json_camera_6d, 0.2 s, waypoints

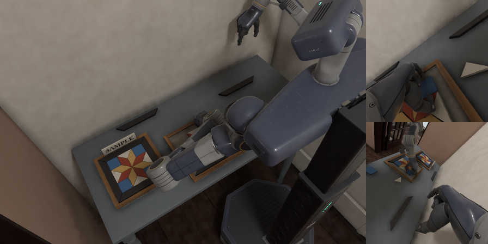R 287 -372 1311, 7 59 81, -83 48 -28, 53, tips 15 0 124, 15 93 126, 6 43 74, -10 40 66, -22 39 60. L 114 24 1352, 14 55 82, 50 68 -54, 31, tips 16 -16 108, 16 -78 108, 6 -45 64, -10 -42 57, -22 -41 51. Base. Camera 1133, -8 -59 -81
{"right": {"position": [0.287, -0.372, 1.311], "rotation": [0.550, 0.651, -0.524, -0.832, 0.481, -0.276], "gripper": 0.053, "thumb": [0.015, 0.000, 0.124], "index": [0.015, 0.093, 0.126], "middle": [0.006, 0.043, 0.074], "ring": [-0.010, 0.040, 0.066], "little": [-0.022, 0.039, 0.060]}, "left": {"position": [0.114, 0.024, 1.352], "rotation": [0.851, -0.494, 0.178, 0.504, 0.676, -0.537], "gripper": 0.031, "thumb": [0.016, -0.016, 0.108], "index": [0.016, -0.078, 0.108], "middle": [0.006, -0.045, 0.064], "ring": [-0.010, -0.042, 0.057], "little": [-0.022, -0.041, 0.051]}, "base": [0.000, 0.000, 0.000]}

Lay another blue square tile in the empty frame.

{"right": {"position": [0.288, -0.372, 1.311], "rotation": [0.550, 0.650, -0.524, -0.832, 0.481, -0.276], "gripper": 0.053, "thumb": [0.016, 0.000, 0.124], "index": [0.015, 0.093, 0.126], "middle": [0.006, 0.044, 0.073], "ring": [-0.010, 0.040, 0.066], "little": [-0.021, 0.039, 0.060]}, "left": {"position": [0.122, 0.002, 1.347], "rotation": [0.853, -0.489, 0.183, 0.503, 0.676, -0.538], "gripper": 0.031, "thumb": [0.017, -0.014, 0.108], "index": [0.016, -0.078, 0.108], "middle": [0.006, -0.044, 0.065], "ring": [-0.010, -0.042, 0.058], "little": [-0.022, -0.041, 0.052]}, "base": [0.000, 0.000, 0.000]}
